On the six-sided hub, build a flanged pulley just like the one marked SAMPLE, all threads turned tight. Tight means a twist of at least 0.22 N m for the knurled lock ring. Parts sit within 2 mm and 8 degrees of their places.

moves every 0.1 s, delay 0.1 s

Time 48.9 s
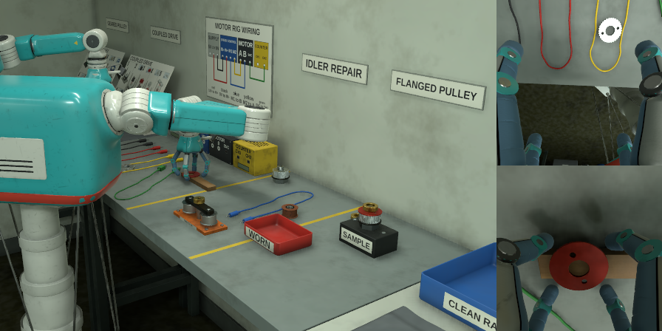C518 R459648705500600500481500402069t500459623i541500623m500541623r459500623e508594651 L384600735500600500599500486126t500573623i573500623m500427623r427500623e312556728

hold
Rt500505500i495500500m500495500r505500500
hold
Ri495500500m500495500r505500500
Rt500504500i495500500m500495500r505500500
Rt500504500i495500500m500495500r505500500
Rt500504500i495500500m500495500r505500500
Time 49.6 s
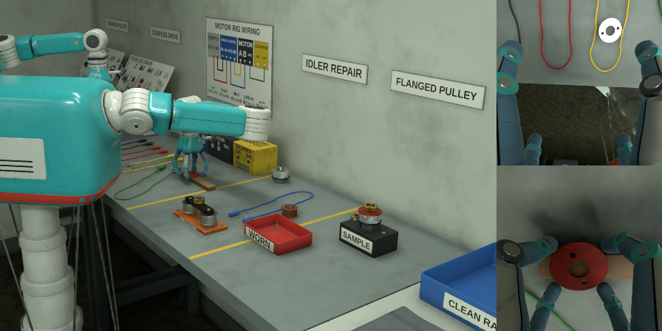C518 R459648705500600500481500402057t500465623i535500623m500535623r465500623e508594651 L384600735500600500599500486126t500573623i573500623m500427623r427500623e312556728

Rt500499500i499500500m500499500r500500501
Rt500503500i494500499m500494499r505500499
Rt500507498i489500497m500489497r511500497
Rt500510498i486500496m500486496r515500496
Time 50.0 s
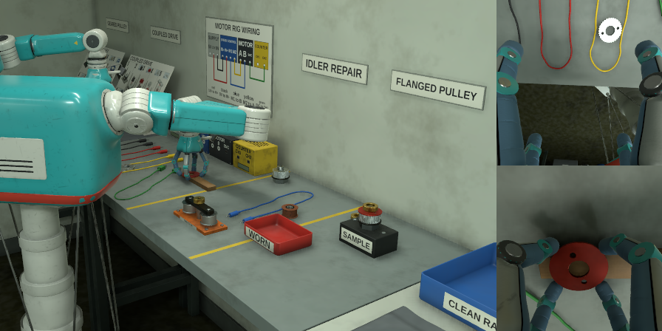C518 R459648705500600500481500402054t500466623i534500623m500533623r466500623e508594651 L384600735500600500599500486126t500573623i573500623m500427623r427500623e312556728

R500494500500498500500
R500484500500494500500r513500496
R500472499500489500500
R502462499500484500500
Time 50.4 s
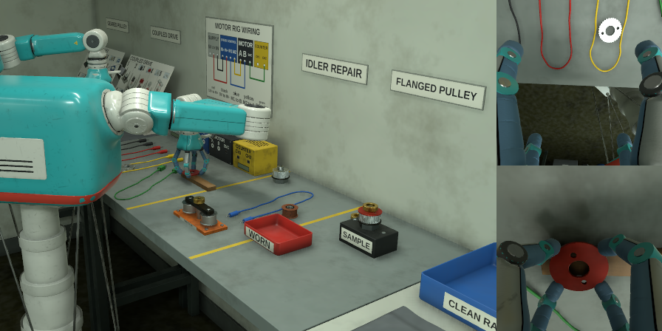C518 R459644705500600500487500401052t500467623i533500623m500533623r467500623e508590652 L384601735500600500599500486126t500573623i573500623m500427623r427500623e312556728

R508455499500482500500
R515453499500481500500
R525460498500481501500
R538473497499482501500
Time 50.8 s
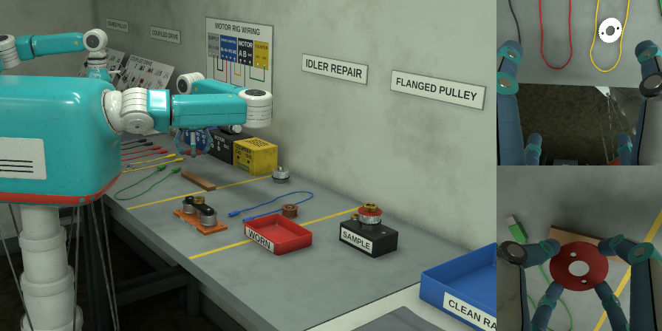C518 R464625705500600501515501401052t500467623i533500623m500533623r467500623e510578647 L384600735500600500599500486126t500573623i573500623m500427623r427500623e312556728

R547486496499482500500
R552494496500481500500
R552498496500481500500
R552499495500481499500
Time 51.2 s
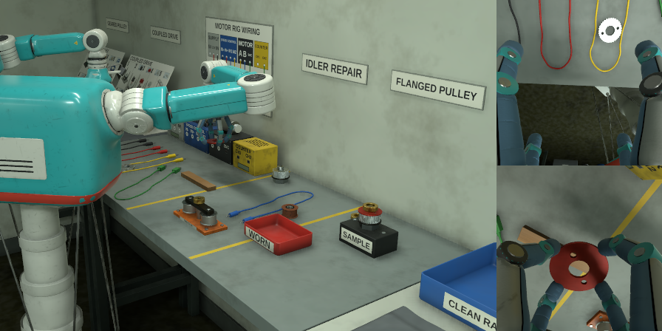C518 R485620704499600500541500409052t500467623i533500623m500533623r467500623e510566634 L384600735500600500599500486126t500573623i573500623m500427623r427500623e312556728

R552499496500481499500
R552498496500481500500
R552499496500481500500
R552500495500481500500
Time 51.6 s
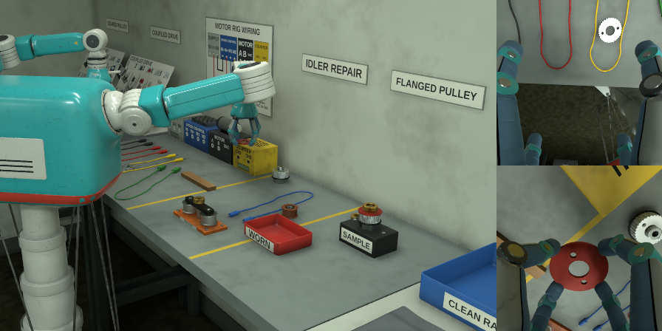C518 R508620702499600500565500424052t500467623i533500623m500533623r467500623e508560629 L384600735500600500599500486126t500573623i573500623m500427623r427500623e312556728

R548507496500481500500
R543520497500480500500
R531530497500480499500
R516532498500481499500
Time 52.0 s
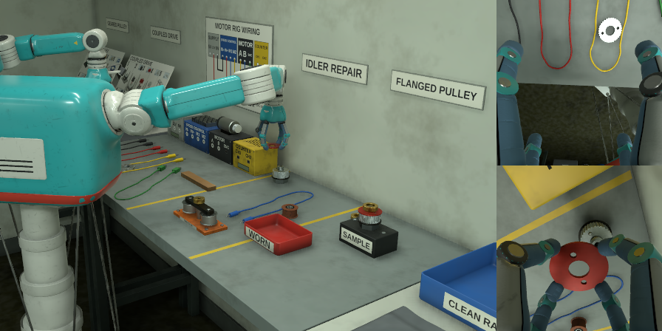C518 R528627701499600500584501445052t500467623i533500623m500533623r467500623e510567631 L384600735500600500599500486126t500573623i573500623m500427623r427500623e312556728

R506527499500483500500
R502519499500487500500
R500510499500491499500
hold
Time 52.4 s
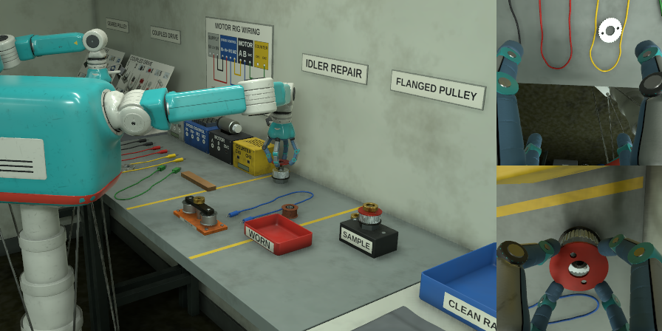C518 R531638700500600500594500466052t500467623i533500623m500533623r467500623e510572632 L384600735500600500599500486126t500573623i573500623m500427623r427500623e312556728

hold
hold
hold
R500499499t500514495i479499493m500480493r520499493
R501500499t500520492i472499488m500472488r528499488
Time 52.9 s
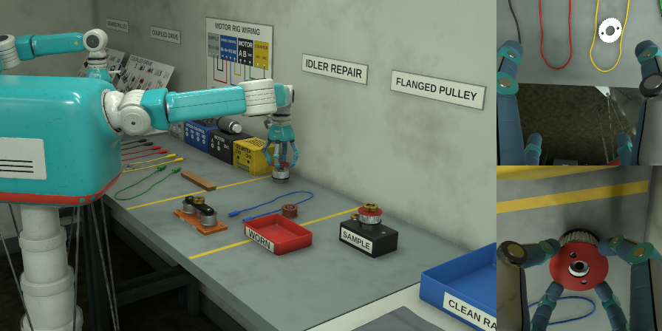C518 R531638700500600500595500468052t500467623i533500623m500532623r467500623e510571632 L384600735500600500599500486126t500573623i573500623m500427623r427500623e312556728

R501501499t500520492i471499488m500472488r528499488
R501501499i472499488r528499488
R500501499i472499488m500472488r528499488
R500501499i472499488r528499488
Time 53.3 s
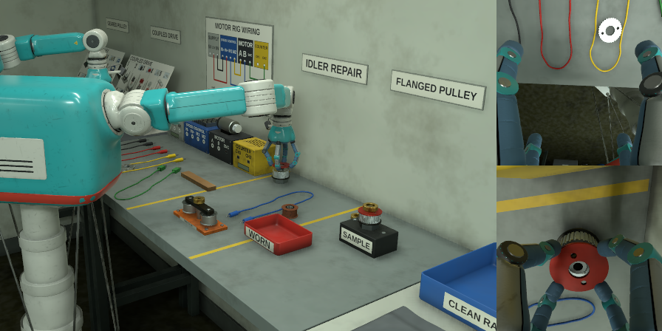C518 R531639700500600500595500468051t500468622i532500623m500532623r468500622e511572632 L384600735500600500599500486126t500573623i573500623m500427623r427500623e312556728

R500501499
R500501499
R500501499
R500501499
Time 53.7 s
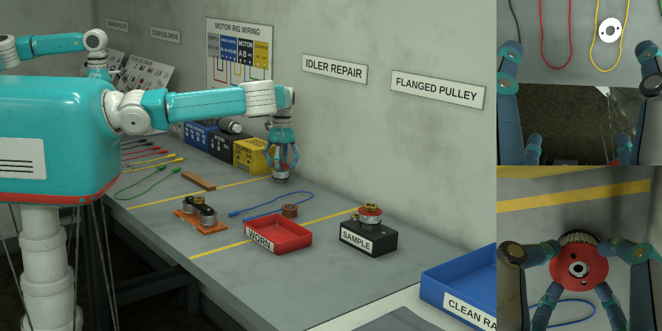C518 R531640700500600500595500468051t500468622i532500623m500532622r468500622e511572632 L384600735500600500599500486126t500573623i573500623m500427623r427500623e312556728

R500502499
R500499499
hold
hold
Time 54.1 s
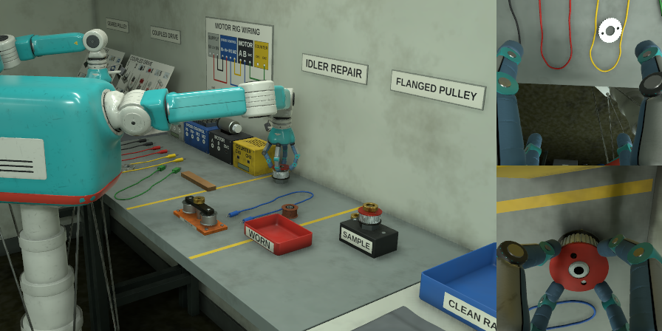C518 R531640700500600500595500468051t500468622i532500623m500532622r468500622e511572632 L384601735500600500599500486126t500573623i573500623m500427623r427500623e312556728

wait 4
R500500499
R500503499
R500504499
R500504499
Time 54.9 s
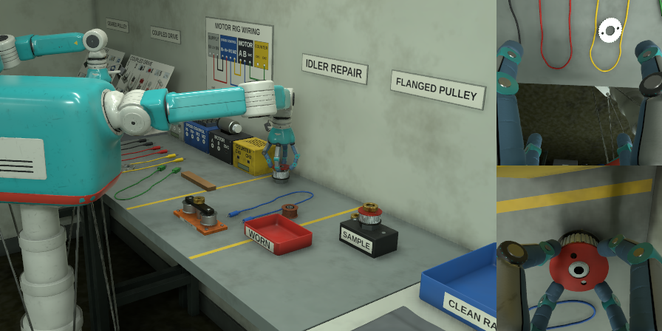C518 R531641700500600500595500468051t500468622i532500623m500532622r468500622e511573632 L384600735500600500599500486126t500573623i573500623m500427623r427500623e312556728

R500503499
R500502499
hold
R500499499
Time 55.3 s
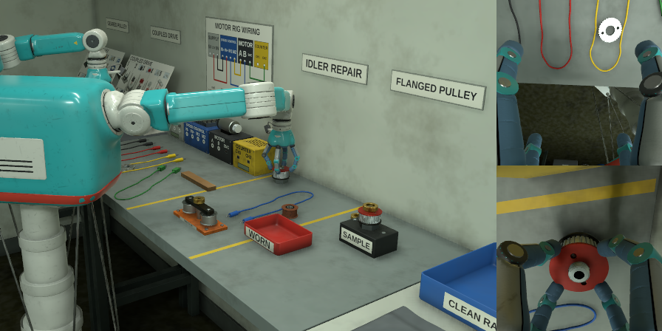C518 R531642700500600500595500468051t500468622i532500623m500532622r468500622e511573632 L384600735500600500599500486126t500573623i573500623m500427623r427500623e312556728

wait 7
R500500499
R500501499
R500502499
hold
R500499499
hold
hold
hold
hold
hold
R500498499
R500490499
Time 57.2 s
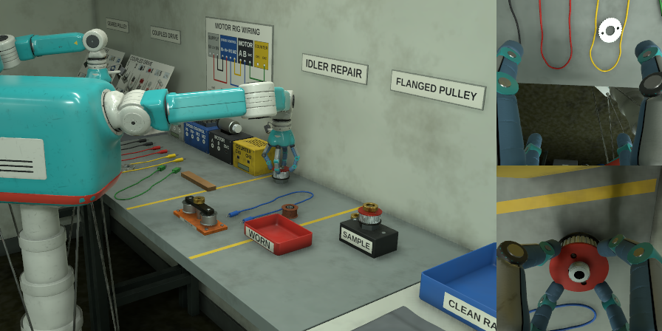C518 R531642700500600500595500468051t500468622i532500623m500532622r468500622e511573632 L384600735500600500599500486126t500573623i573500623m500427623r427500623e312556728

R501480499500499500500
R503472494
R505469488
R505475487500500501500
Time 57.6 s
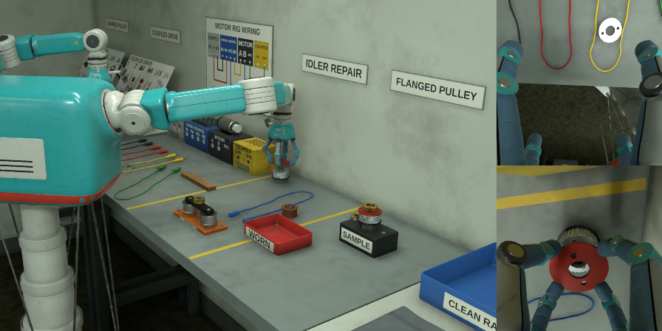C518 R532633698500600500595500468051t500468622i532500623m500532622r468500622e509566630 L384600735500600500599500486126t500573623i573500623m500427623r427500623e312556728

R504482490
R503491495
R501496498
hold
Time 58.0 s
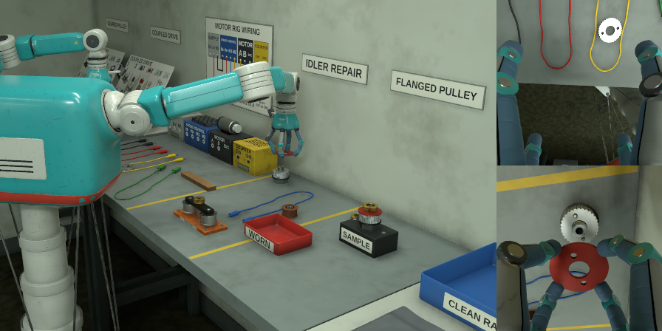C518 R533627695499600500595501469051t500468622i532500623m500532622r468500622e508561628 L384600735500600500599500486126t500573623i573500623m500427623r427500623e312556728

hold
R497505504
R495512508500499500500
R495518511500498499500
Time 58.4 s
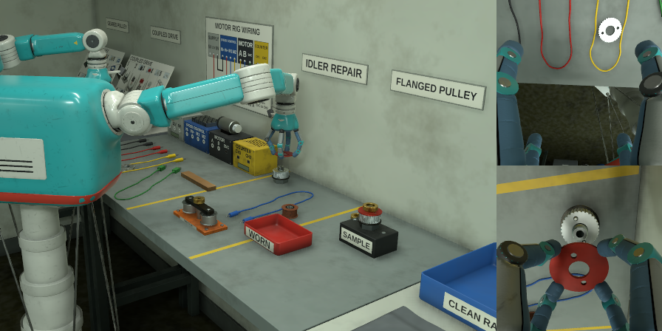C518 R532630697499600500595501469051t500468622i532500623m500532622r468500622e509564629 L384600735500600500599500486126t500573623i573500623m500427623r427500623e312556728

R495519511
R496516506500499500500
R498511501501499500500
R500505499
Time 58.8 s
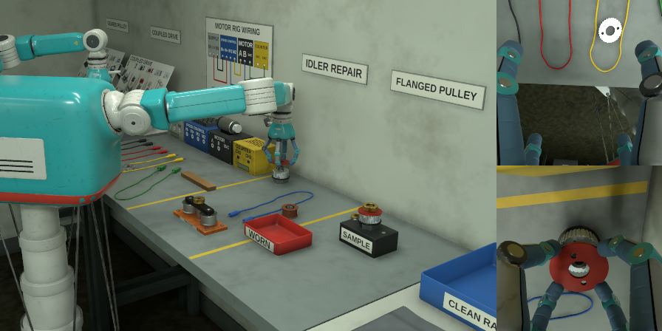C518 R531637700500600500596500471051t500468622i532500623m500532622r468500622e510571631 L384601735500600500599500486126t500573623i573500623m500427623r427500623e312556728

hold
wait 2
R500499499
R500500500500499500500
R500501500
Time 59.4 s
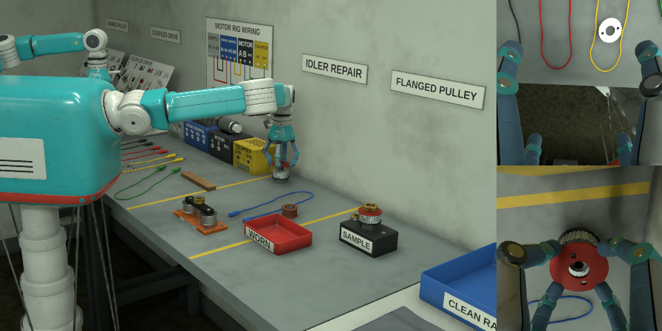C518 R531638700500600500596500472051t500468622i532500623m500532622r468500622e510571631 L384600735500600500599500486126t500573623i573500623m500427623r427500623e312556728

R499502499
R499502499
R500501499
hold
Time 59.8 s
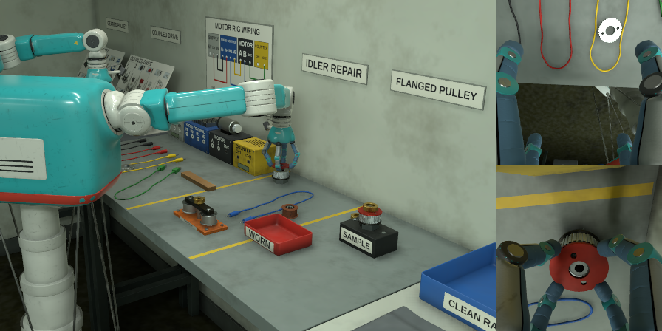C518 R531639700500600500596500472051t500468622i532500623m500532622r468500622e510572631 L384600735500600500599500486126t500573623i573500623m500427623r427500623e312556728

R500500499
R500501499
R500501500
R500502500
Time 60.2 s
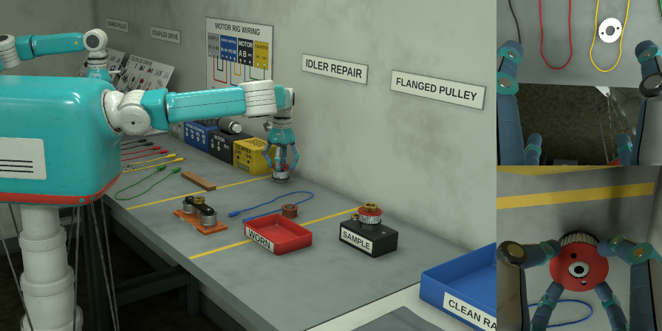C518 R531640700500600500596500472051t500468622i532500623m500532622r468500622e511572631 L384600735500600500599500486126t500573623i573500623m500427623r427500623e312556728

R500502499
R500502499
R499502499
R500502499
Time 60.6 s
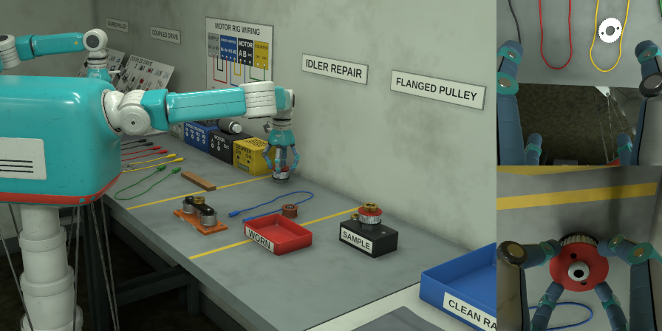C518 R531642700500600500596500472051t500468622i532500623m500532622r468500622e511573631 L384600735500600500599500486126t500573623i573500623m500427623r427500623e312556728

R500502499
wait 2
Rt500515494i478499492m500478492r522499492
R500499500t500505498i492500498m500492498r508500498
R500498500t500499500i501500500m500501500r499500500
R500495499t500498500i502500500m500502500r498500500
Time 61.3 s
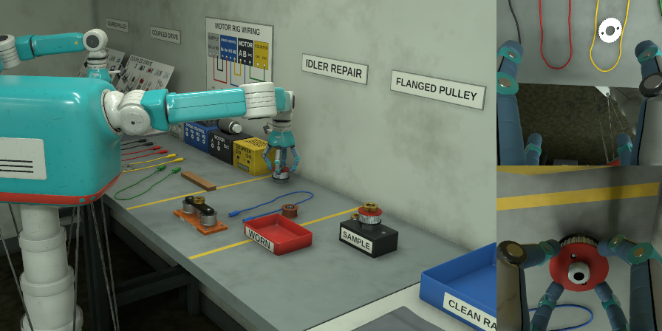C518 R531642700500600500596500472053t500467622i533500623m500533623r467500623e511574632 L384600735500600500599500486126t500573623i573500623m500427623r427500623e312556728

R500487499i502500500m500502500
R501479498500501500500
R506474489500503500500
R513474478500506500500i501500500m500501500r499500500
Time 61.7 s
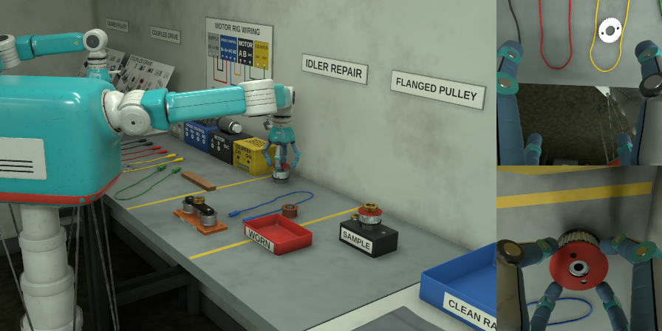C518 R531636699500600500596500471057t500465622i535500623m500535623r465500623e510568630 L384600735500600500599500486126t500573623i573500623m500427623r427500623e312556728

R520480467500509500500t500499500
R525488460500512500500t500499500i501500500m500501500
R527494457500513500500t500499501
R527497456500513500500t500499501
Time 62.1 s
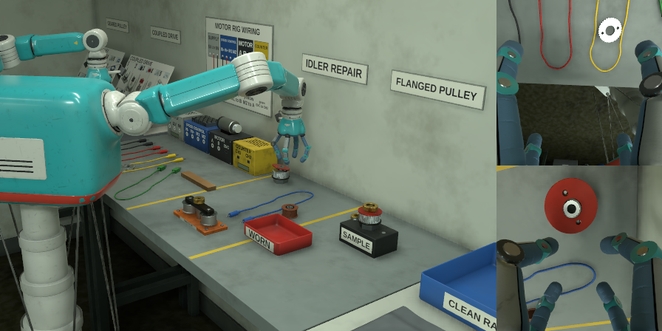C518 R541630684500600500590500457058t500464622i536500623m500536623r464500623e504549626 L384600735500600500599500486126t500573623i573500623m500427623r427500623e312556728

R528499455500513500500r499500501
R527499456500513500500
R527499457500513500500
R527499456499513500500
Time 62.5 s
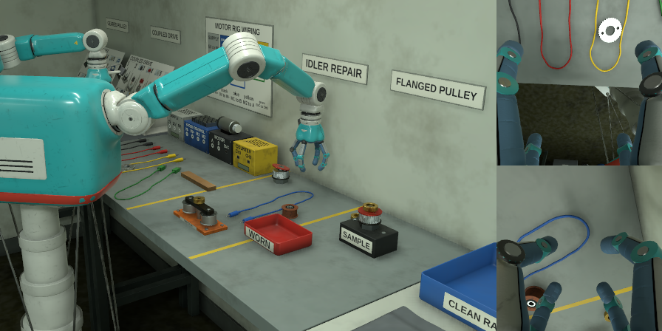C518 R553630665500600500580500440059t500463623i536500623m500536623r463500623e501544625 L384600735500600500599500486126t500573623i573500623m500427623r427500623e312556728

R527499456499513500500
R527500457500513500500
R527500457500513500500
R527501456500512500500
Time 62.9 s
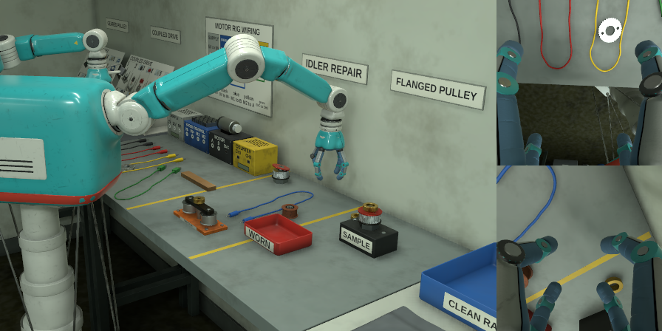C518 R565630646500600500566500425059t500463623i536500623m500536623r463500623e503548623 L384600735500600500599500486126t500573623i573500623m500427623r427500623e312556728

R527505457499512500500
R525509459499513500500
R520516467500513500500
R514521478500512499500
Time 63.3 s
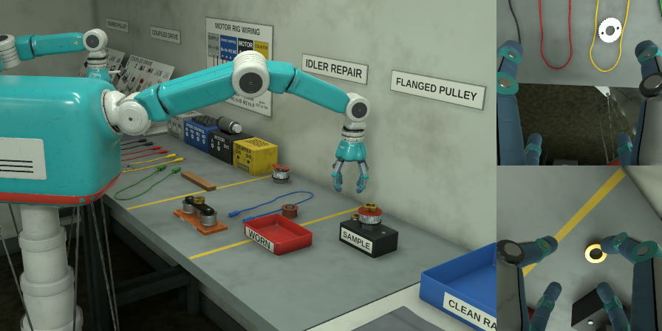C518 R576633628499600500550500414059t500463623i536500623m500536623r463500623e508560622 L384600735500600500599500486126t500573623i573500623m500427623r427500623e312556728

R507521488499510499500
R503516496499508499500
R501508499
R500502500500501500500
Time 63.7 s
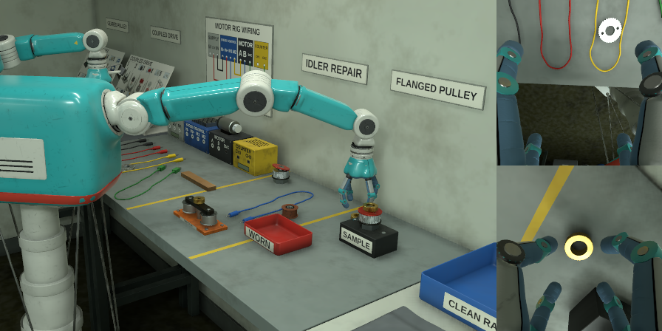C518 R579642624500600499538500407059t500463623i536500623m500536623r463500623e509568622 L384600735500600500599500486126t500573623i573500623m500427623r427500623e312556728

hold
hold
R500506500t500504500i496500500m500496500r505500499
R500513501t500505500
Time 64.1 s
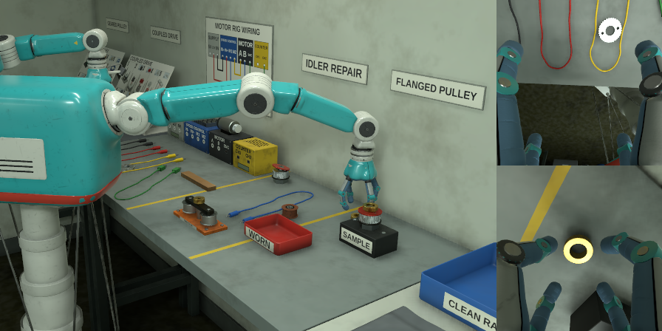C518 R579643624500600499538499407059t500463623i536500623m500536623r463500623e509569622 L384600735500600500599500486126t500573623i573500623m500427623r427500623e312556728

R499516501t500505500i496500500m500496500r505500500
R499515500t500505500i496500500m500496500r504500500
R500511500t500505500i496500500m500496500r504500500
R500507500t500505500i496500500m500496500r505500500
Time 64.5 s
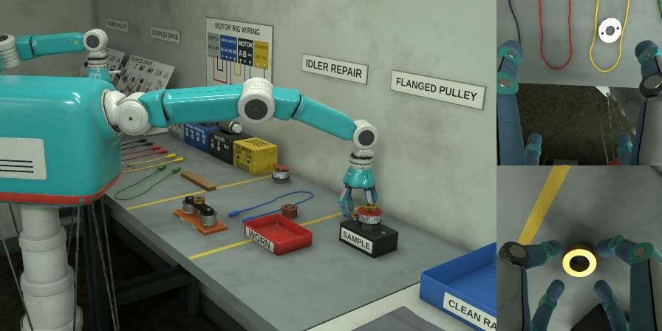C518 R578650624499600499538500407047t500470623i531500623m500531623r469500623e510573622 L384600735500600500599500486126t500573623i573500623m500427623r427500623e312556728

R500503500t500505500i496500500m500496500r505500500
Rt500505500i496500500m500496500r504500500
Rt500505500i496500500m500496500r505500500
Rt500505500i496500500m500496500r505500500
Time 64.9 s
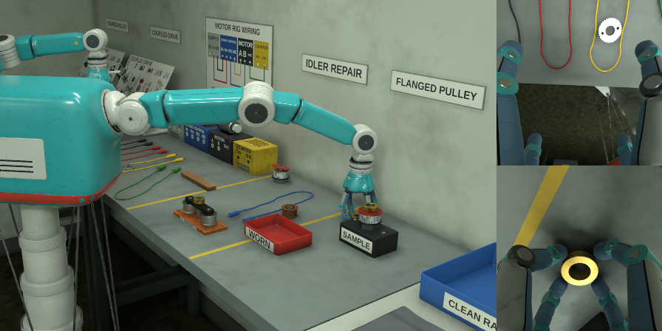C518 R578651624500600499538500407037t500476623i527500623m500526623r474500623e510574622 L384600735500600500599500486126t500573623i573500623m500427623r427500623e312556728

Rt500505500i496500500m500496500r505500500
Rt500499500i496500500m500501500r505500500
Rt500506497i493500497m500492497r508500497
R500498499500501500500t500518491i477500488m500475488r523500487
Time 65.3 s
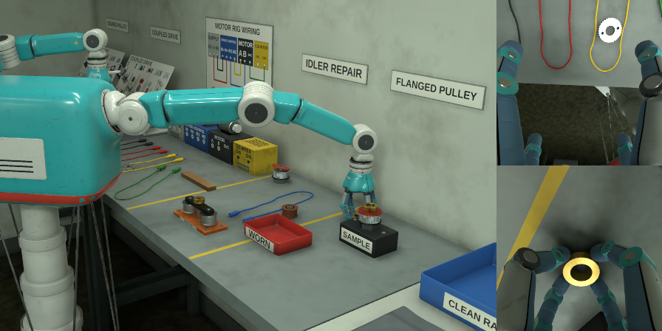C518 R578651624500600499538500407033t500479623i524500623m500525623r478500624e510574622 L384600735500600500599500486126t500573623i573500623m500427623r427500623e312556728

R498489498500504500500t500527483i464500476m500463476r535500475
R496478498500509500500t500529481i462500472m500461472r538500471
R492467502500513499500
R486462509501516499500t500527482m500461472
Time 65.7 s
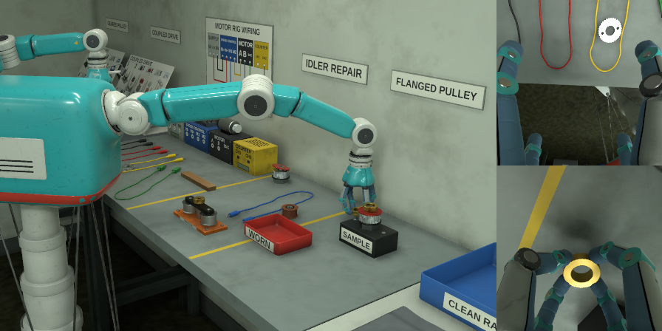C518 R577643625500600499526499403028t500482622i522500622m500524622r480500622e509565622 L384600735500600500599500486126t500573623i573500623m500427623r427500623e312556728

R479465520501518500500
R473473530500519500500
R470483537500518500500
R469491540500518500500
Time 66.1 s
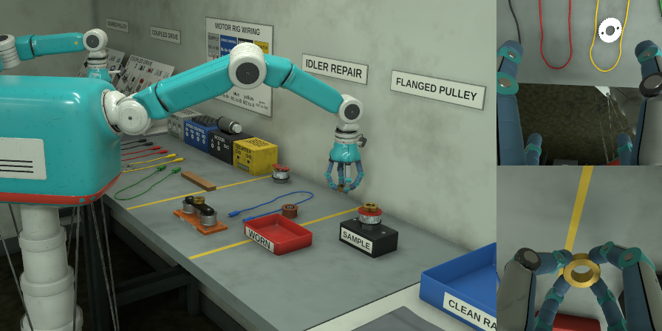C518 R566632637500600500499500400028t500482622i522500622m500524622r480500622e502546624 L384600735500600500599500486126t500573623i573500623m500427623r427500623e312556728

R469496542500518500500
R470497543501519500500
R471498543501519500500
R471498543500518500500
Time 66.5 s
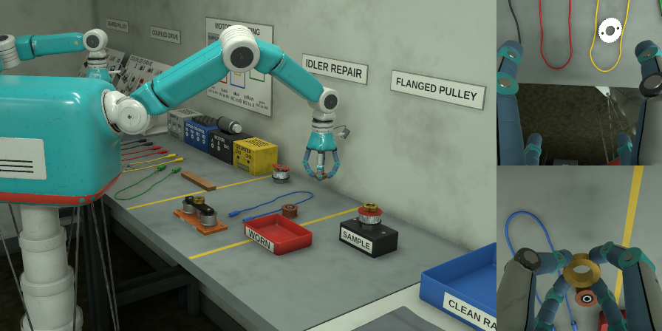C518 R553631656500600500472500404028t500482622i522500622m500524622r480500622e498539628 L384600735500600500599500486126t500573623i573500623m500427623r427500623e312556728

R471498543500518500500
R472498544501519500500
R473498544501519500500
R474498545501519500500
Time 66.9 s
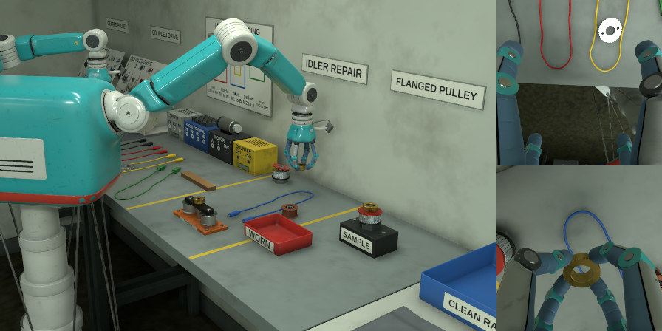C518 R541630676500600500447500415028t500482622i522500622m500524622r480500622e496536635 L384600735500600500599500486126t500573623i573500623m500427623r427500623e312556728

R475499546501518500500
R476501545500518499500
R481506539500518500500e498508526
R487509532501518500500e502513519
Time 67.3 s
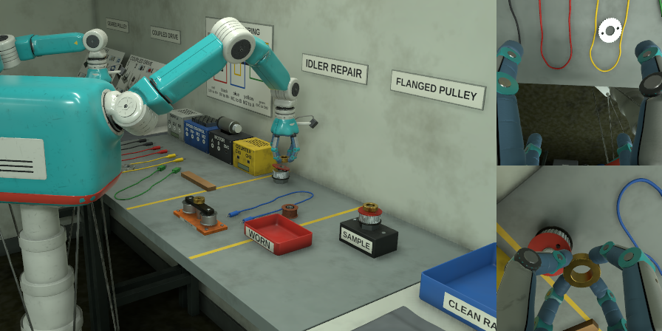C518 R531632695500600499426500433028t500482622i522500622m500524622r480500622e494538647 L384600735500600500599500486126t500573623i573500623m500427623r427500623e312556728

R496511519501515500500e502512514
R501510509501511500500
R502505503501506500500i463501473m500460471r537501472
Ri463501473r537501472
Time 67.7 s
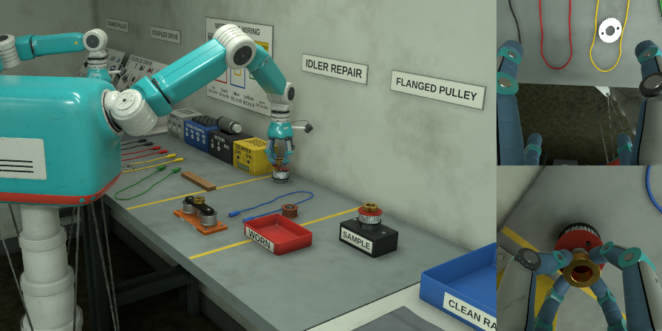C518 R530636700500600500415500447028t500482622i522500622m500524622r480500622e495542652 L384600735500600500599500486126t500573623i573500623m500427623r427500623e312556728

Ri463501473r537501472
Ri463502473r537501472
Ri463502473r537502472
R501499500i463502473r537502472
R502500500t500526483i463502473r537502472
